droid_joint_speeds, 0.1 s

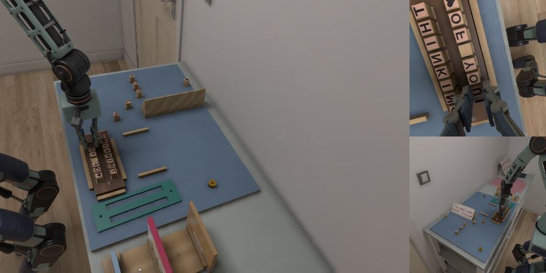R joints -16 23 -36 133 28 32 48, 360 -89 65, -1 2 -100, -100 0 1, 17. Torso joints 336. Base. Camera 351 -778 781, 37 59 -72, 90 -42 11

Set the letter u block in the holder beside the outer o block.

[-0.01, 0.00, -0.01, 0.00, 0.00, 0.00, 0.01, 0.77, 0.000, 0.000, 0.000, 0.00]
